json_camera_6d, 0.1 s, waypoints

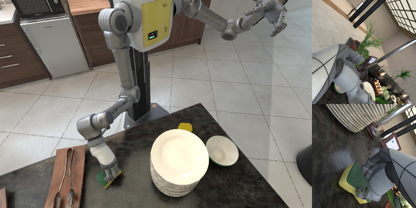R -210 304 687, -14 88 45, 77 38 -51, 37, tips 14 22 135, 25 76 136, 7 73 136, -11 65 131. L 400 -317 579, -76 56 -32, -64 -68 34, 104, tips 9 10 133, 25 -112 135, 7 -113 135, -11 -113 131. Camera 756, 2 -65 -76
{"right": {"position": [-0.210, 0.304, 0.687], "rotation": [0.616, -0.274, 0.739, 0.775, 0.379, -0.506], "gripper": 0.037, "thumb": [0.014, 0.022, 0.135], "index": [0.025, 0.076, 0.136], "middle": [0.007, 0.073, 0.136], "ring": [-0.011, 0.065, 0.131]}, "left": {"position": [0.400, -0.317, 0.579], "rotation": [0.029, -0.468, -0.883, -0.645, -0.684, 0.341], "gripper": 0.104, "thumb": [0.009, 0.010, 0.133], "index": [0.025, -0.112, 0.135], "middle": [0.007, -0.113, 0.135], "ring": [-0.011, -0.113, 0.131]}}

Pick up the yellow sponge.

{"right": {"position": [-0.210, 0.305, 0.689], "rotation": [0.621, -0.283, 0.731, 0.772, 0.380, -0.509], "gripper": 0.020, "thumb": [0.014, 0.029, 0.134], "index": [0.025, 0.071, 0.135], "middle": [0.007, 0.070, 0.135], "ring": [-0.011, 0.065, 0.131]}, "left": {"position": [0.399, -0.317, 0.580], "rotation": [0.028, -0.468, -0.883, -0.646, -0.683, 0.341], "gripper": 0.104, "thumb": [0.009, 0.010, 0.133], "index": [0.025, -0.112, 0.135], "middle": [0.007, -0.113, 0.135], "ring": [-0.011, -0.113, 0.131]}}
